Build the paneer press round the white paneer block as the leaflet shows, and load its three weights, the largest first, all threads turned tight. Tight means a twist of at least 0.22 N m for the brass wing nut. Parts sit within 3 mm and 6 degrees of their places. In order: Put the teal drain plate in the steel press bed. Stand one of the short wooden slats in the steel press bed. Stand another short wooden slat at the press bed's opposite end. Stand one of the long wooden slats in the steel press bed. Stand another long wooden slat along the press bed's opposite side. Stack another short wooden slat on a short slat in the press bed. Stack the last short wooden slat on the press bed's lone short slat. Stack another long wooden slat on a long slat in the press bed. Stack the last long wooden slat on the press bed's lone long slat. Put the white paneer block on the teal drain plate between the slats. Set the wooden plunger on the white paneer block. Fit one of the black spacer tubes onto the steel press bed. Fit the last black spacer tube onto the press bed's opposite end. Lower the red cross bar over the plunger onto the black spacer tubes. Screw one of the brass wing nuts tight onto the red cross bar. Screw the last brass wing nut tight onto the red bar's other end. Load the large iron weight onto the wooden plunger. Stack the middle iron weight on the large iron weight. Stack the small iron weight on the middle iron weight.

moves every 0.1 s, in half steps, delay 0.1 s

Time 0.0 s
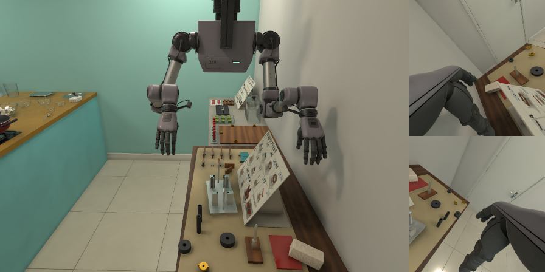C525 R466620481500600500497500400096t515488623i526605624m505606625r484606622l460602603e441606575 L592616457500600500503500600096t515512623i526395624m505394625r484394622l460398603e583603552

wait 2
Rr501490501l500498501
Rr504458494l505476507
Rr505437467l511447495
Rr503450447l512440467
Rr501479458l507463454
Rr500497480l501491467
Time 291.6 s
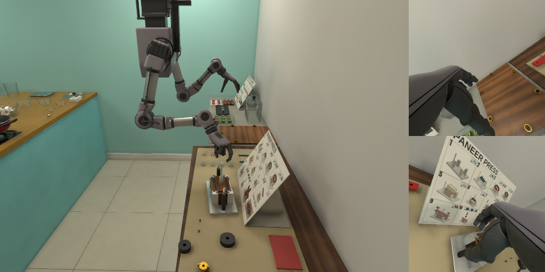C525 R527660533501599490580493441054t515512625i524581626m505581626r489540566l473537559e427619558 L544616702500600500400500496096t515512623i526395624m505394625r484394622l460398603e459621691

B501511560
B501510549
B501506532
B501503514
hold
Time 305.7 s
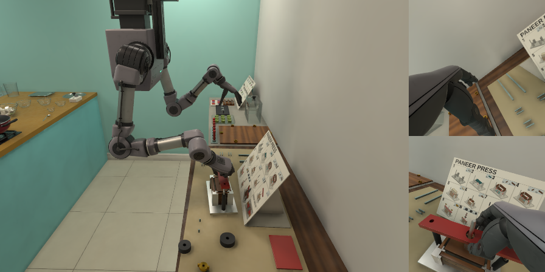C525 R518661492501592540600497505030t514523624i522569626m505569625r488542556l472540550e414620482 L539616617500600500400500505096t515512623i526395624m505394625r484394622l460398603e455621612

Rt504521495
hold
hold
R501502501499504501500
R501504501499506501500
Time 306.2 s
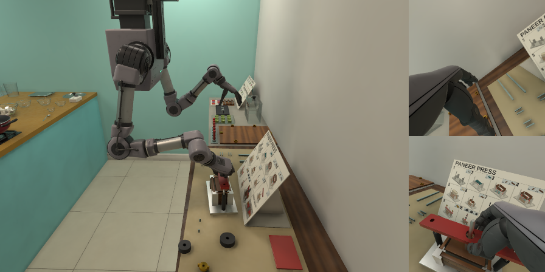C525 R519661492501591542600497504031t515523625i522569626m505569625r488542556l472540550e413619480 L539616617500600500400500505096t515512623i526395624m505394625r484394622l460398603e455621612

R501506501
R500504497
R501502499
R501502501
hold
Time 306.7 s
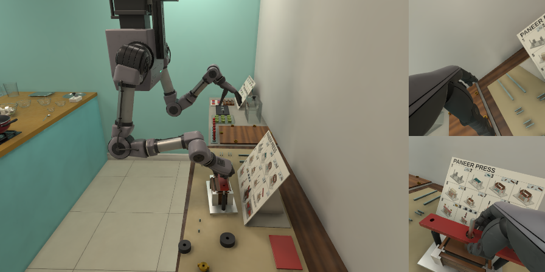C525 R519662492501591542600497503031t515523625i522569626m505569625r488542556l472540550e413620481 L539616617500600500400500505096t515512623i526395624m505394625r484394622l460398603e455621612

R500500503
R499500501
hold
R497502500
R499502499
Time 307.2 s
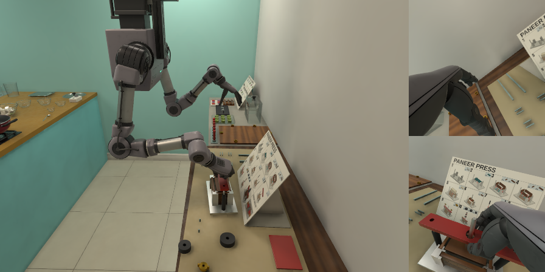C525 R519662493501591542600497503031t514523625i522569626m505569625r488542556l472540550e413620482 L539616617500600500400500505096t515512623i526395624m505394625r484394622l460398603e455621612

R500502497t503520495i499489497m500492498
hold
R501502499
R501504501
hold
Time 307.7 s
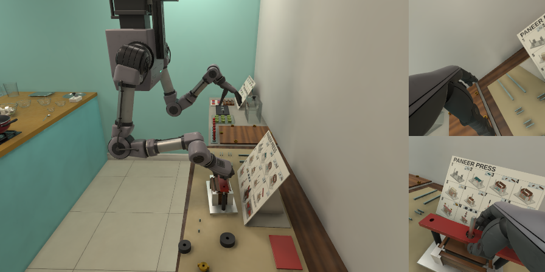C525 R519663492501591542600497503031t514523624i522569626m505569626r488542556l472540550e413620482 L539616617500600500400500505096t515512623i526395624m505394625r484394622l460398603e455621612

hold
hold
R500512500
R500524500
R500530500
R500524500
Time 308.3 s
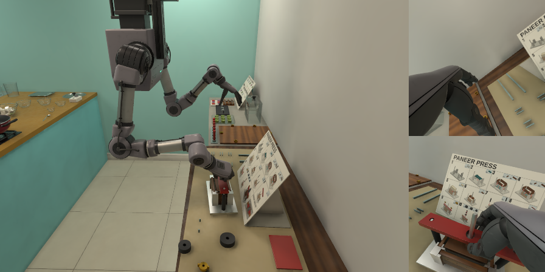C525 R519666493501591542600497503031t514523624i522569626m505569626r488542556l472540550e414620482 L539616617500600500400500505096t515512623i526395624m505394625r484394622l460398603e455621612

R500514500
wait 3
Rt501510498i500494499m500496499
Rt499500500i500499500m500499500
Rt500499500i500501500m500501500
R500494500
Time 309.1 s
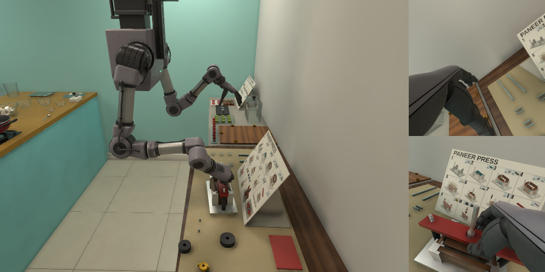C525 R519670493501591542600497503032t514522625i522569626m505570626r488542556l472540550e414620483 L539616617500600500400500505096t515512623i526395624m505394625r484394622l460398603e455621612

R500480500t501500500i500501500m500501500
R499466499499500501500i500502500m500501500
R499452499t500496500i501505500m500505500
R500442500t500494500i501508500m500507500r500498505l500499504
R500438500t500496500i501506500r500497506l501497505
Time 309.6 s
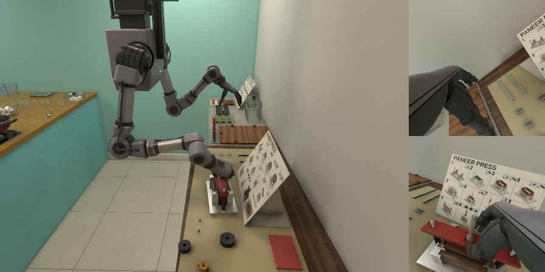C525 R519661492501591541600498502040t514519625i523573626m505574626r488542556l472540551e413620481 L539616617500600500400500505096t515512623i526395624m505394625r484394622l460398603e455621612

R500436500r500498506l501498506
R501436499i500500499r500500505l500499505
R499440493500504500500r500500504
R491460470497518500500t501500500l500500502
R481486444496534501500
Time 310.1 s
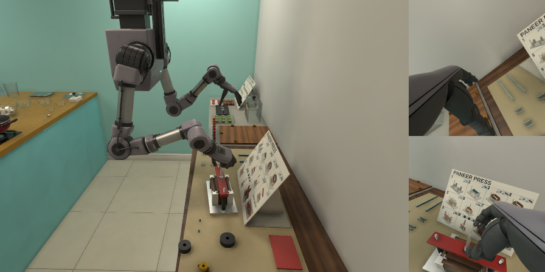C525 R519645491502591541600497500046t514516625i523577625m505578626r489540565l473538559e412618476 L539616617500600500400500505096t515512623i526395624m505394625r484394622l460398603e455621612

R473512421491546503500
R470528413490552504500
R469538408490556504500
R471536407490558504500
R471538404488558505500
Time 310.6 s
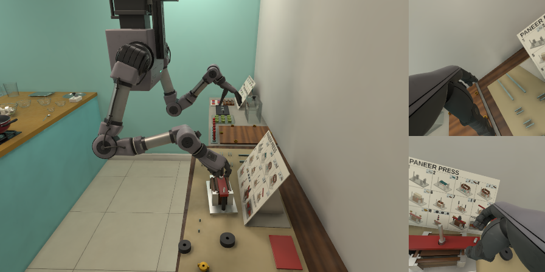C525 R513649472514594531592499462046t515516625i523577625m505578626r489540566l473538559e402613469 L539616617500600500400500505096t515512623i526395624m505394625r484394622l460398603e455621612

R471538404490558507500
R471540404491558508500
R472538406491558508500
R472538403491560511500
R472538403493560510500
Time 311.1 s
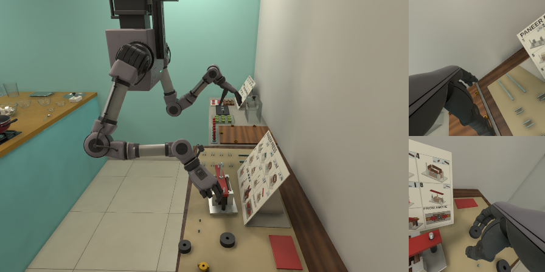C525 R506658447520597515562499421046t515516625i523577625m505578626r489540566l473538559e398610464 L539616617500600500400500505096t515512623i526395624m505394625r484394622l460398603e454621612

R472538403494558511500
R471538404495558513500
R474536404497558511500
R475538403498558513500
R474538401498558513500
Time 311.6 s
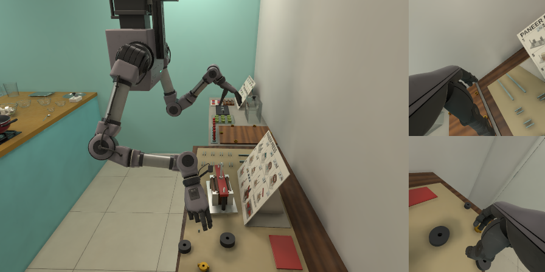C525 R498669419515599501509500400046t515516625i523577625m505578626r489540566l473538559e409609455 L539616617500600500400500505096t515512623i526395624m505394625r484394622l460398603e454621612

R474536404501558513500
R472538403502560511500
R474538401502558511500
R475534409502554511500
R476532416504550510500
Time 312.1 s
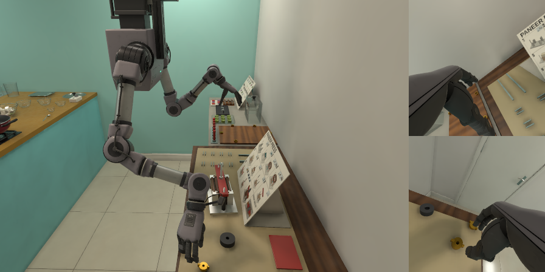C525 R491677396506600498464500407046t515516625i523577625m505578626r489540566l473538559e423609450 L539616617500600500400500505096t515512623i526395624m505394625r484394622l460398603e454621612

R482524434504540507500
R489518456503528506500
R494510481
R497506494501504501500
R499502501
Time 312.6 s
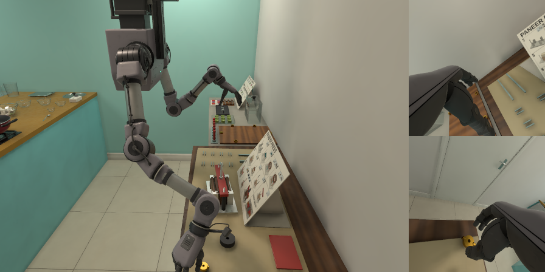C525 R487683381500600500437500422046t515516625i523577625m505578626r489540566l473538559e441607448 L539616617500600500400500505096t515512623i526395624m505394625r484394622l460398603e455621612

hold
R499502501
R496514501
R494526503499500499500
R497536503
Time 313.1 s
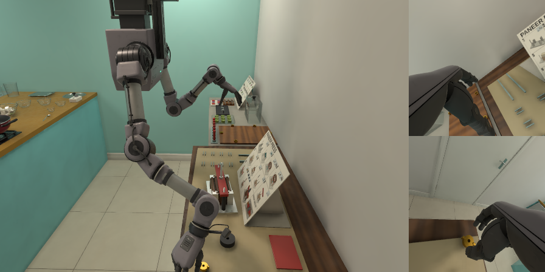C525 R487684381500600500437500422046t515516625i523577625m505578626r489540566l473538559e441607448 L539616617500600500400500505096t515512623i526395624m505394625r484394622l460398603e455621612

R496538501
R499536501
R500528500
R500514500
hold
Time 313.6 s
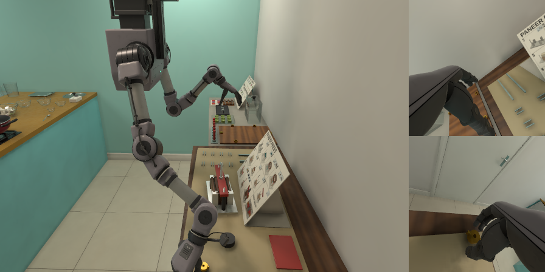C525 R486693381500600500437500422046t515516625i523577625m505578626r489540566l473538559e448608452 L539616617500600500400500505096t515512623i526395624m505394625r484394622l460398603e455621612

R500500500
hold
Rt500502499i500499500m500497499
Rt500506499i500496500m500494499
Rt500509500i499492501m500491500
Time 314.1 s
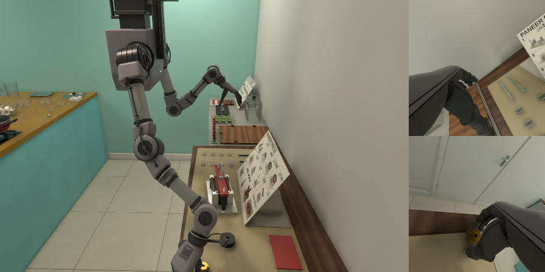C525 R486694381500600500437500422044t515517624i523577625m505576625r489540566l473538559e448608452 L539616617500600500400500505096t515512623i526395624m505394625r484394622l460398603e455621612

Rt500510500i499490500m500490500
Rt500510500i499489500m500495500
Rt500503500i500495500m500495500
Rt500503499i500498499m500497499
Rt501515495i499493497m500491496r500501498l500500498
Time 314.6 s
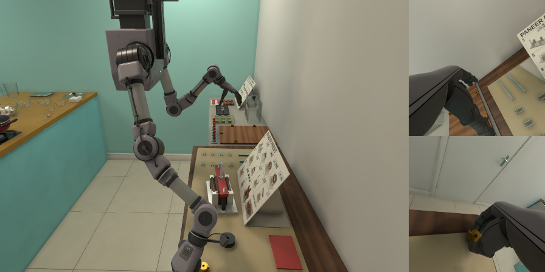C525 R486693381500600500437500422025t515527625i522566626m505567626r489540566l473538559e448608452 L539616617500600500400500505096t515512623i526395624m505394625r484394622l460398603e455621612

R500498500t502524492i499489496m500488495r500500497
R500484500t502519494i499491498m500491497r500500497l500500497
R500468500t502519494m500491497r500500497
R499462499r500500497l500500498
R499466499t502520493i499489496m500489495r500500497l500500498
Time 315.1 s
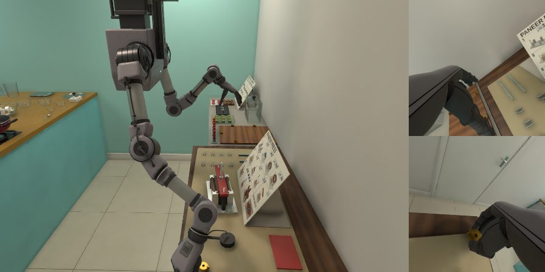C525 R486688381500600499437500422022t515529624i522566625m505566625r489540561l473538556e443608450 L539616617500600500400500505096t515512623i526395624m505394625r484394622l460398603e455621612

R500478500t502522492i499488496m500488495r500501497l500500498
Rt503525491i499486496m500485494r500501497l500501498
Rm500486495l500501498
Rr500501498l500501498
R501498501500498500500t502523492i499488496m500488495
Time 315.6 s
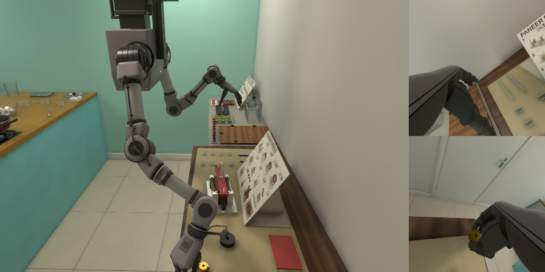C525 R486686381500600500437500422021t515529624i522565625m505565625r488541557l473539552e441607449 L539616617500600500400500505096t515512623i526395624m505394625r484394622l460398603e455621612

R505492514500488500500t502521494i499489497m500489496r500501499l500501499
R507484531500476500500t502519494i499490497m500490496r500501499
R509474557501460501500t502518494i499491497l500501499
R513464575501448501500t502517495i499492498m500491497
R517458588500440500500
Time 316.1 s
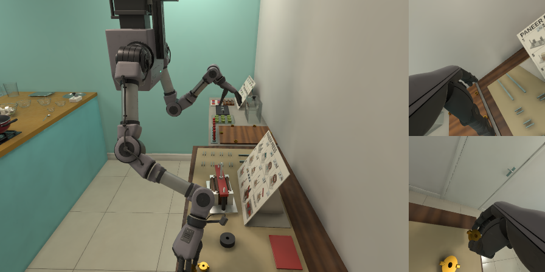C525 R488681390500600500455500410021t515528624i522565625m505565625r488543556l472540551e432609449 L539616617500600500400500505096t515512623i526395624m505394625r484394622l460398603e455621612

R517458591500438500500
R518458593501436501500
R519456594501434501500
R518458593501434499500
R519456594501434499500
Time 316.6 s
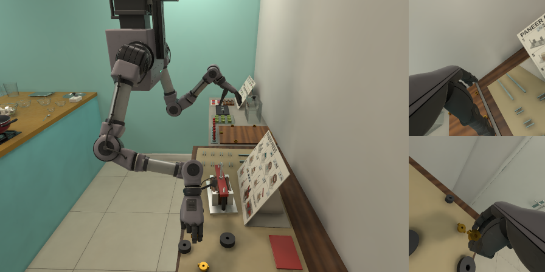C525 R492670414499600499511499401022t515528624i522565625m505565626r488543555l472540551e411609453 L539616617500600500400500505096t515512623i526395624m505394625r484394622l460398603e455621612

R519456594503434500500
R521456593503434500500
R520456591500434500500
R519456594500434500500t502516495
R519458594501434499500
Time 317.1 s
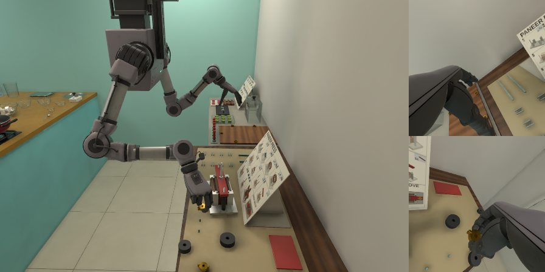C525 R497657440499600498568499427022t515528624i522565625m505565626r488543555l472540551e398609461 L539616617500600500400500505096t515512623i526395624m505394625r484394622l460398603e455621612

R521456593501434499500
R518456593501434499500
R519456594503434500500
R518460587501440501500t501517495i499491497m500490496
R518462581500444500500
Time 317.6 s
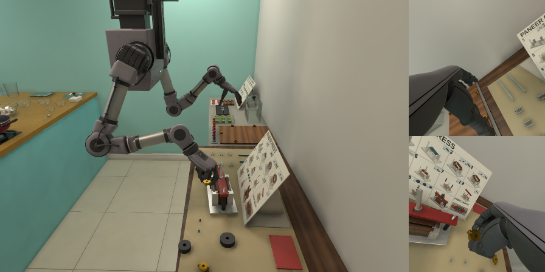C525 R502646464500600498597500476021t516528624i522565625m505565626r488543555l472540551e398613472 L539616617500600500400500505096t515512623i526395624m505394625r484394622l460398603e455621612

R515470563501456499500
R511480541503468500500
R506490521t501519494i499490497
hold
hold
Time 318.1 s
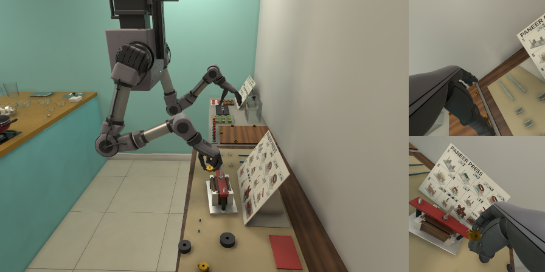C525 R504641474500600499600500500021t515529624i522565625m505565625r488543555l472540551e402616478 L539616617500600500400500505096t515512623i526395624m505394625r484394622l460398603e455621612

Rm500489495
B500501500
B500506500
R500500500500498500500 B500516500
B500528500
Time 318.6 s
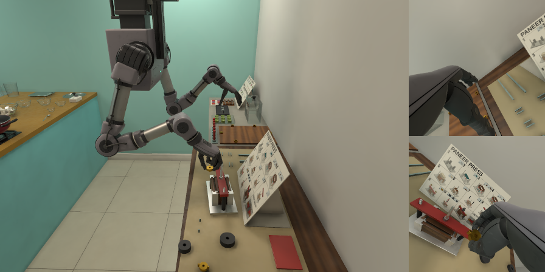C525 R504641475500600499600500500021t515528624i522565625m505565625r488543555l472540551e402616479 L539616618500600500400500505096t515512623i526395624m505394625r484394622l460398603e455621612

B500539500
B500548499
B500557499
B500563499
B500568499
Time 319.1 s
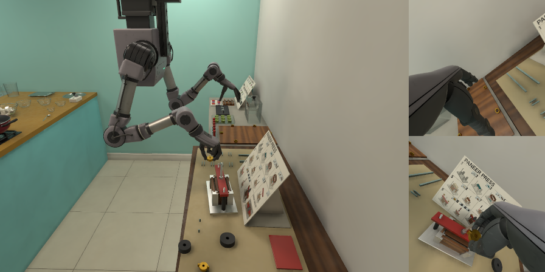C525 R505641502500600499600500500021t515528624i522565625m505565625r488543555l472540551e403616506 L540616645500600500400500505096t515512623i526395624m505394625r484394622l460398603e456621640

B500569499
B500568500
Rt503519494 B500566500
B500561499
B500555499
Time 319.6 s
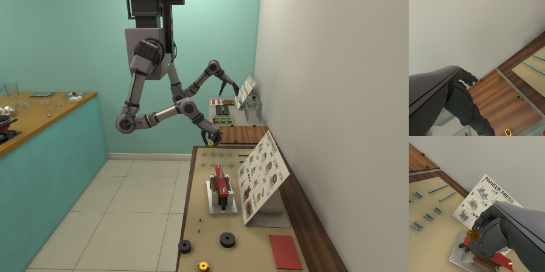C525 R507642537500600499600500500021t516528624i522565625m505565625r488543555l472540551e405616541 L542616680500600500400500506096t515512623i526395624m505394625r484394622l460398603e458621675

B500547499
B500538500
B500527500
B500515500
hold
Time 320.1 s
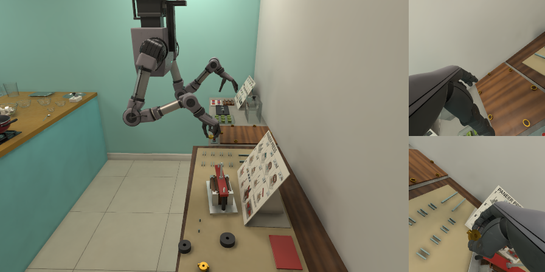C525 R508642555500600499600500500021t516528624i522565625m505565625r488543555l472540551e406616559 L543616698500600500400500506096t515512623i526395624m505394625r484394622l460398603e459621693

hold
hold
hold
hold
R502504490500490500500
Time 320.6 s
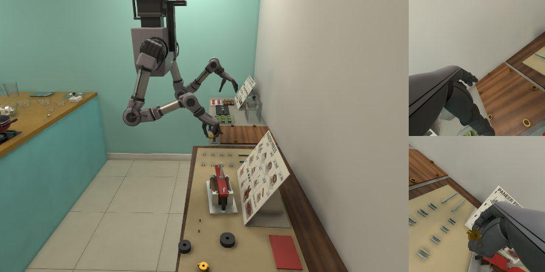C525 R508642555500600499600500500021t516528624i522565625m505565625r488543555l472540551e406616559 L543616698500600500400500506096t515512623i526395624m505394625r484394622l460398603e459621693

R506508478500478500500
R511514459500464500500
R513520450500452500500t501520494m500490496
R513522441500444500500
R515522440501442499500
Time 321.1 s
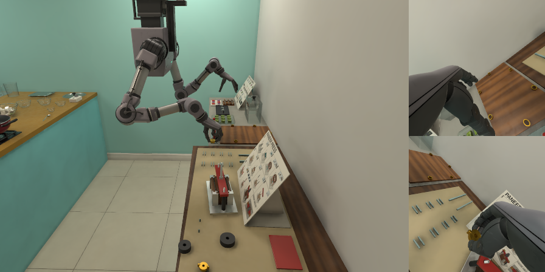C525 R510646544500600498594500534021t515528624i522565625m505565625r488543555l472540551e408598523 L543616698500600500400500506096t515512623i526395624m505394625r484394622l460398603e459621693

R515524437501442499500
R516524435501440499500
R518522434501440499500
R518524434501440499500
R516526441500446500500t501519494
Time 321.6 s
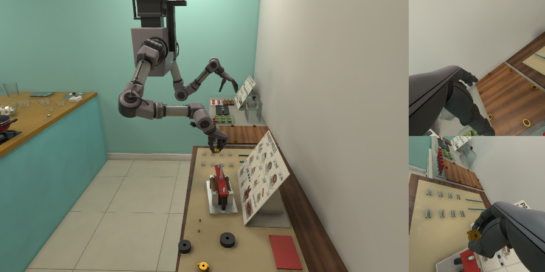C525 R515652528502600499564499577021t515528624i522565625m505565625r488543555l472540551e422584507 L543616698500600500400500506096t515512623i526395624m505394625r484394622l460398603e459621693

R514528454500452500500
R507532475500470500500
R502532490
R499522499
R501508501500500500500
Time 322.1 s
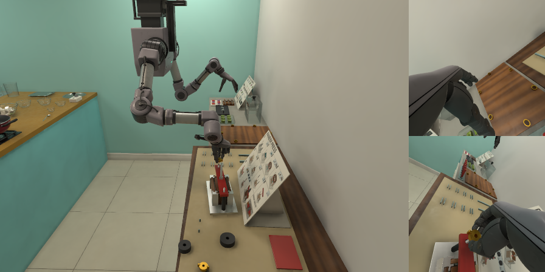C525 R516659522502600501544499590021t515528624i522565625m505565625r488543555l472540551e430592512 L543616698500600500400500506096t515512623i526395624m505394625r484394622l460398603e459621693

hold
hold
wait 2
R500500497
R499500496
hold
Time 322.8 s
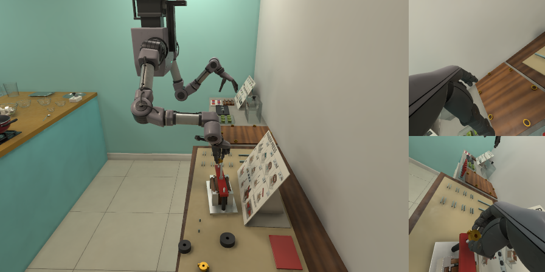C525 R517660521502600501544499590021t515528624i522565625m505565625r488543555l472540551e431593513 L543616698500600500400500506096t515512623i526395624m505394625r484394622l460398603e459621693

hold
hold
R500504500
R501508499
R503508500
R503508500
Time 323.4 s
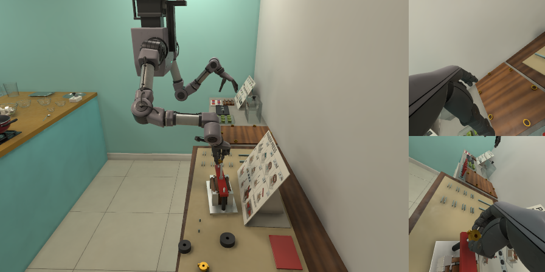C525 R517661521502600501544499590021t515528624i522565625m505565625r488543555l472540551e431594514 L543616698500600500400500506096t515512623i526395624m505394625r484394622l460398603e459621693

R500508500
R500508500
R500506500
hold
hold
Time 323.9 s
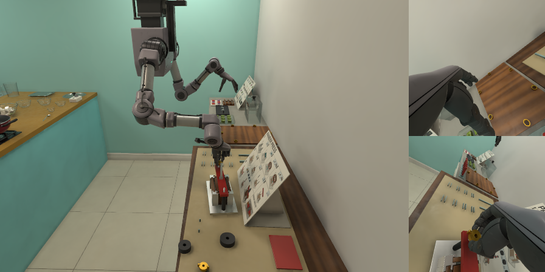C525 R517663521502600501544499590021t515528624i522565625m505565625r488543555l472540551e431595515 L543616698500600500400500506096t515512623i526395624m505394625r484394622l460398603e459621693

R501506501499502499500
R503512500
R500514500
R501510499500506500500
R501506499500540500500
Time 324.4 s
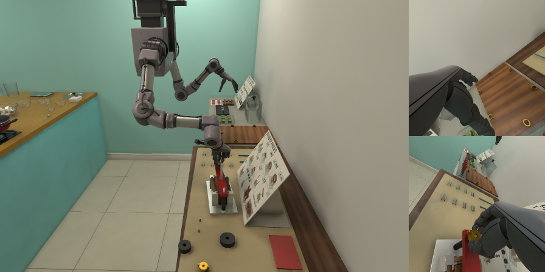C525 R517665521503600500545499589021t515528624i522565625m505565625r488543555l472540551e431596516 L543616698500600500400500506096t515512623i526395624m505394625r484394622l460398603e459621693

R503504500500574500500
R501504501499594499500
R501504501499598499500
R501502501500596497500t502520494
R504502502500590497500
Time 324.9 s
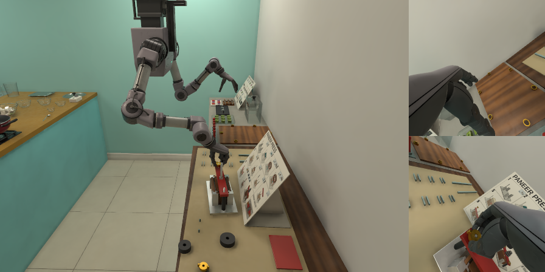C525 R517665521501600498592500540021t515528624i522564625m505564625r488543555l472540551e418595517 L543616698500600500400500506096t515512623i526395624m505394625r484394622l460398603e459621693

R504502502500562497500
hold
hold
hold
R501500499501500501500t503516496i500494498m500493498
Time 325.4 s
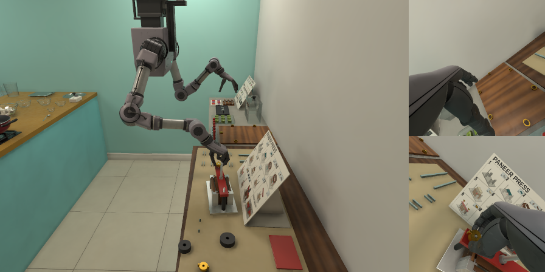C525 R517665521501600498600499506021t514527624i522564625m505564625r488543555l472540551e413602526 L543616698500600500400500506096t515512623i526395624m505394625r484394622l460398603e459621693

R501500499504500504500t501505499i500498499m500498499
R504500499t500499500i500501500m500500499
R507500499m500501500
R507500499t499500500i500501500
R510500502i500501500m500502500
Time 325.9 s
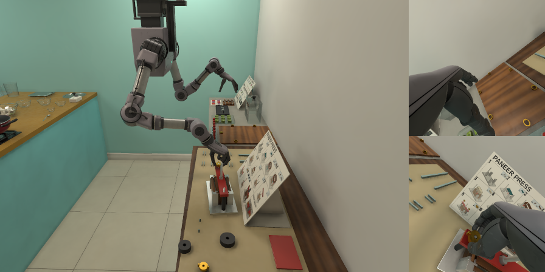C525 R518665521499600500600501506027t514523625i522565625m505565625r488543555l472540551e414602526 L543616698500600500400500506096t515512623i526395624m505394625r484394622l460398603e459621693

R515500516t500500499i500503500m500503500
R523500531501498499500t500497499i501507500m500507500r500499503l500499502
R536502532501496499500t502496499i501510500m500509500r500499505l501498505
R547500521500494500500t503499499r500499506l501498506
R547500497500494500500m500504501r500499506l500499505
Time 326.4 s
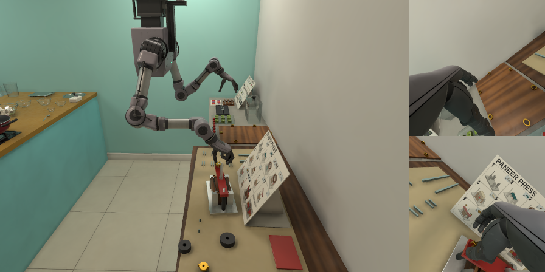C525 R523665526500600500600500507044t515514624i523574625m505573625r488542559l473538554e418607531 L543616698500600500400500506096t515512623i526395624m505394625r484394622l460398603e459621693

R540498476t500503500r500499505l500500504
R520498457500496500500t498505500m500501500r500499504
R499500449497494500500
R473502457497494500500t495501501
R454504474500494500500
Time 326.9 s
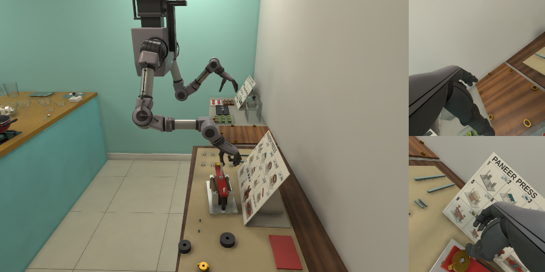C525 R529665519500600500599500512040t518521624i523576625m505576625r489540566l473538559e426607529 L544616698500600500400500506096t515512623i526395624m505394625r484394622l460398603e459621693

R446504501501494501500t496495501
R452504525501494501500t498492500
R474504546t501491500
R495502554501496499500t504494500
R521502543500496500500t505498501
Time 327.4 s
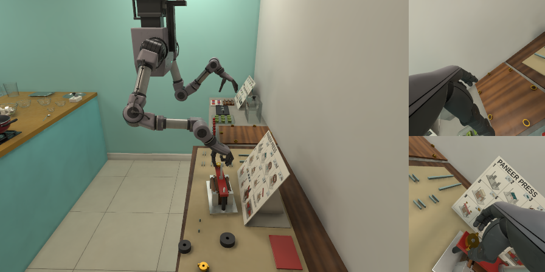C525 R520665523499600500599501516048t510514624i523576625m505576625r489540566l473538559e417602525 L543616698500600500400500506096t515512623i526395624m505394625r484394622l460398603e459621693

R540500528500496500500t505502501
R548500504501496501500t504504500
R543500482501494499500t502508500
R525498460t499509499
R505498449499494499500t496508500
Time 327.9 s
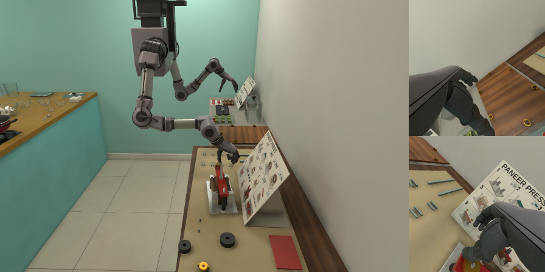C525 R529666526500600501598500520048t521513625i523576625m505576625r489540566l473538559e425609532 L543616698500600500400500506096t515512623i526395624m505394625r484394622l460398603e459621693

R478500453499494501500t495504500
R457502469499494501500t495499500
R446504495500494500500t495495500
R450506520501494501500t497491501
R466506540501496501500t500489501
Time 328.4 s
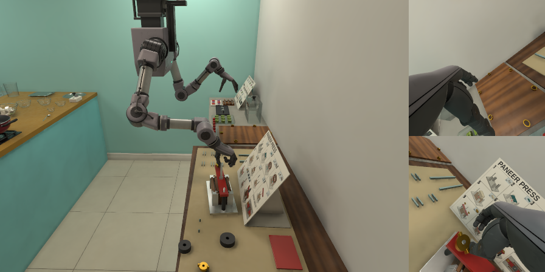C525 R523665518500600499597500525037t511524623i523576625m505576625r489540566l473538559e422601522 L543616697500600500400500506096t515512623i526395624m505394625r484394622l460398603e459621693

R490504553501496501500t504492501
R517502547500496500500
R537500534500496500500t505501500
R546500511501496499500t504505500
R546498487501496499500t503508500
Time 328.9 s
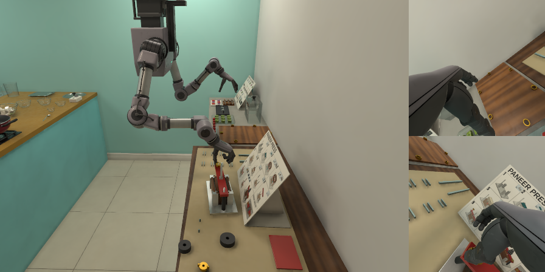C525 R525666528499600500596500529052t517509624i523576625m505576625r489540566l473538559e423607530 L543616698500600500400500506096t515512623i526395624m505394625r484394622l460398603e459621693

R531498463500494500500t499510500
R510498449t496508500
R482500451499494501500t495503500
R460502466500494500500t495499500
R449504490500494500500t495495500
